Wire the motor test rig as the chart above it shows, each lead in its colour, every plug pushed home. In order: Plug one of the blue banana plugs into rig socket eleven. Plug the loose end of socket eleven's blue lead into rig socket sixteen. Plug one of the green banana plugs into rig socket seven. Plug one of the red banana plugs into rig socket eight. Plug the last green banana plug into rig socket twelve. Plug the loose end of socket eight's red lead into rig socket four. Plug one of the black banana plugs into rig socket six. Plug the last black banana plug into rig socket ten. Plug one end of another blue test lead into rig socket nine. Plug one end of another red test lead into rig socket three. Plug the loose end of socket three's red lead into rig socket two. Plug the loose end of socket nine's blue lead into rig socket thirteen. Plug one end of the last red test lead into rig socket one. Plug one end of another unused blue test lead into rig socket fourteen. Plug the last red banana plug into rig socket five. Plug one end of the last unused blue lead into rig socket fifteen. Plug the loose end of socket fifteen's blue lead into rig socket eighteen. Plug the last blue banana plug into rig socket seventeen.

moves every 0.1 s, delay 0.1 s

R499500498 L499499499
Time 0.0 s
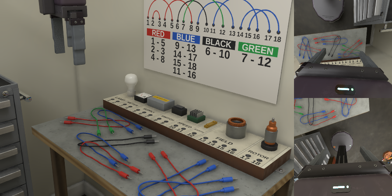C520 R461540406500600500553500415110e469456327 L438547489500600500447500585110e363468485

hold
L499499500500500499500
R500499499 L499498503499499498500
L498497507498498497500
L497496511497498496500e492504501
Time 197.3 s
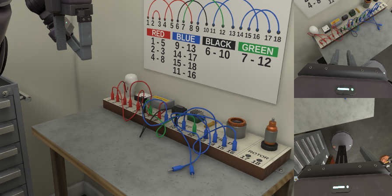C520 R462540418500600500562500422110e476457338 L444562520556582515512509401024e335518500

B512502537
B505501518
hold
hold
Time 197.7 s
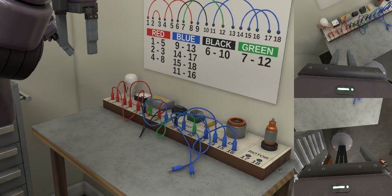C520 R461540428500600499569499428110e485457351 L434562528554582519521509403024e325518497

hold
L501501501500500501500
hold
hold
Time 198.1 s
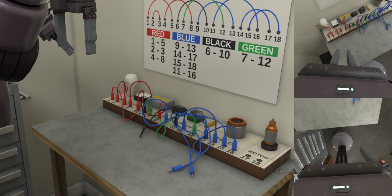C520 R461540427500600500569500427110e484457351 L434562527554582519520510403024e326518497

hold
hold
hold
hold
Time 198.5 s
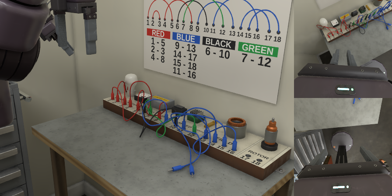C520 R461540427500600500569500427110e484457351 L434562527554582519520510403024e326518497

hold
L500500499
hold
R501501499500501500497
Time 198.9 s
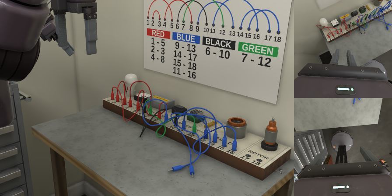C520 R461540427500600500569500427110e484457351 L434562527554582519521510403024e326518497

R506506500499505500500e508504509
R513513501498512500500e515508515
R524522504497521500500e516510519
R532530507497528499479
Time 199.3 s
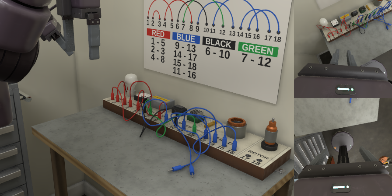C520 R465544428500600497559498419107e488458354 L434562527554582519521510403024e326518497

R537537508496533498500
R539539508495536497481
R540539508495537497500
R541539508495536496489
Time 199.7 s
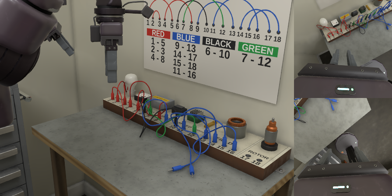C520 R481560432499599490511490401074e495464365 L434562527554582519521510403024e326518497

R541540508495536495500
R541540509495536494489
R541539509495536493500
R540539509495536493489
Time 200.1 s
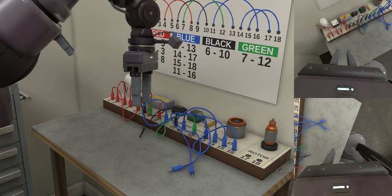C520 R499578436499598482457483411052e502475378 L434562527554582519521510403024e326518497

R539539509496535492500
R538538508496534492491
R537538508495533492500
R534538507495532491494
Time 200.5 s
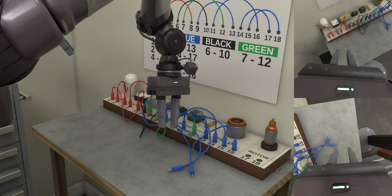C520 R516595440498597474417484447032e506489390 L434562527554582519521510403024e326518497

R530538507496530491500
R526537506497527491500
R521534505497523492500
R516529504497519493500
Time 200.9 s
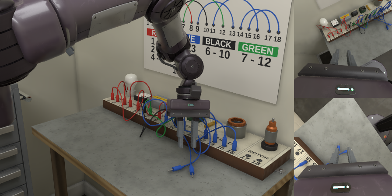C520 R529612444498595468401494489026e505507402 L434562527554582519521510403024e325518497

R509520502499513495500
R504511500500507497500
R502504499
hold
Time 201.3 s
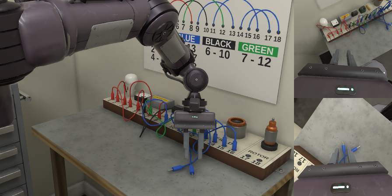C520 R533620445498594466400500506026e501519409 L434562527554582519521510403024e325518497

hold
hold
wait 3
R499499496
R499499495
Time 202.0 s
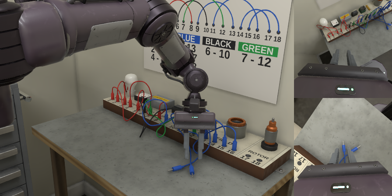C520 R533620445498594466400500506026e501519409 L434562527554582519521510403024e325518497

hold
hold
hold
R499506499501500500497
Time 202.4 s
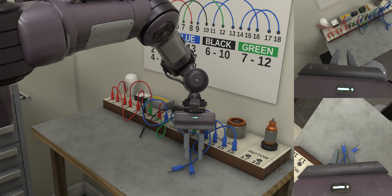C520 R533620444498594466400500506026e502519408 L434562527554582519521510403024e326518497

R498513500502499500496
R497518500503499500500
R498520500503499500500e501518499
R498516499e498519501
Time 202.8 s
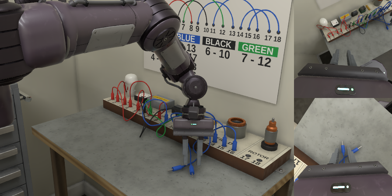C520 R532626445498595469400500505023e502521408 L434562527554582519521510403024e326518497

R499510498
R500504498
hold
hold
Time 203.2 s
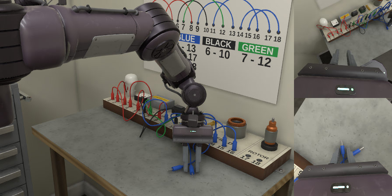C520 R532631445498595470400500504022e502526408 L434562527554582519521510403024e325518497

R499499498500500500478
hold
hold
hold
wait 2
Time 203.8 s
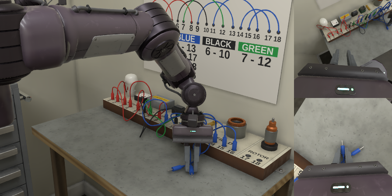C520 R532630445498595470400500504012e502526408 L434562527554582519521510403024e325518497

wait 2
R500495498
R500488498501500499500
R502477498503501498500
R505465499505502496500
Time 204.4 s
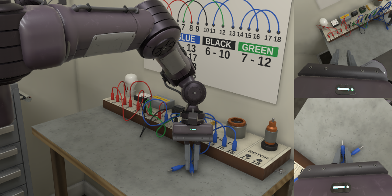C520 R532628445499595470400500504011e503524407 L434562527554582519521510403024e325518497

R509453501510504493500
R514445503516507490500
R522442503523509487500
R529445501528511484500
